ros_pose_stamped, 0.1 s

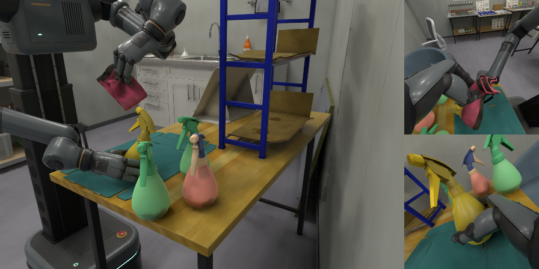R 520 -31 46, 9 93 -35, 99 -11 -3, 76, tips 35 3 124, 28 97 123, 6 94 125, -16 88 121. L 488 -42 302, -52 0 -85, -18 98 11, 2, tips 24 -28 124, 24 -49 125, 6 -44 123, -12 -44 119. Base. Camera 1148 -534 413, -58 75 -34, 79 61 -1
right_pose: {position: {x: 0.5197, y: -0.0310, z: 0.0456}, orientation: {x: -0.618, y: -0.542, z: -0.414, w: 0.391}}
right_gripper: {position: 0.0762}
right_thumb: {thumb_x: 0.0352, thumb_y: 0.0028, thumb_z: 0.1243}
right_index: {index_x: 0.0282, index_y: 0.0966, index_z: 0.1232}
right_middle: {middle_x: 0.0056, middle_y: 0.0942, middle_z: 0.1249}
right_ring: {ring_x: -0.0163, ring_y: 0.0884, ring_z: 0.1211}
left_pose: {position: {x: 0.4876, y: -0.0421, z: 0.3024}, orientation: {x: 0.101, y: -0.957, z: -0.030, w: 0.269}}
left_gripper: {position: 0.0023}
left_thumb: {thumb_x: 0.0237, thumb_y: -0.0281, thumb_z: 0.1236}
left_index: {index_x: 0.0237, index_y: -0.0494, index_z: 0.1246}
left_middle: {middle_x: 0.0056, middle_y: -0.0445, middle_z: 0.1232}
left_ring: {ring_x: -0.0123, ring_y: -0.0439, ring_z: 0.1191}
base: {forward: 0.0000, left: 0.0000, turn_left: 0.000}

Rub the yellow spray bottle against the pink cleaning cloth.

right_pose: {position: {x: 0.5187, y: -0.0257, z: 0.0468}, orientation: {x: -0.606, y: -0.546, z: -0.432, w: 0.384}}
right_gripper: {position: 0.0612}
right_thumb: {thumb_x: 0.0337, thumb_y: 0.0366, thumb_z: 0.1233}
right_index: {index_x: 0.0261, index_y: 0.0757, index_z: 0.1245}
right_middle: {middle_x: 0.0046, middle_y: 0.0782, middle_z: 0.1230}
right_ring: {ring_x: -0.0183, ring_y: 0.0854, ring_z: 0.1211}
left_pose: {position: {x: 0.4875, y: -0.0418, z: 0.3025}, orientation: {x: 0.101, y: -0.957, z: -0.030, w: 0.269}}
left_gripper: {position: 0.0000}
left_thumb: {thumb_x: 0.0202, thumb_y: -0.0551, thumb_z: 0.1141}
left_index: {index_x: 0.0222, index_y: -0.0324, index_z: 0.1171}
left_middle: {middle_x: 0.0056, middle_y: -0.0395, middle_z: 0.1202}
left_ring: {ring_x: -0.0124, ring_y: -0.0432, ring_z: 0.1189}
